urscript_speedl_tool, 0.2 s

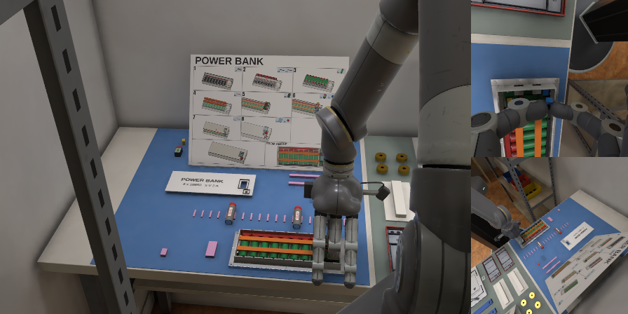R 161 811 810, -4 97 -23, -14 -23 -96, 2, tips 0 -15 158, 30 111 168, 0 11 160, -30 111 167. Base. Camera 860, -3 57 82, 100 5 0

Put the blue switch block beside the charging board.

speedl(in_tool([0.006, -0.001, 0.002, 0.00, 0.00, 0.00]), a=5)
rq_move(255)
set_thumb([0.000, 0.000, 0.000])
set_index([0.000, 0.000, 0.000])
set_middle([0.000, 0.000, 0.000])
set_ring([0.000, 0.000, 0.000])
set_base([0.000, 0.000, 0.00])
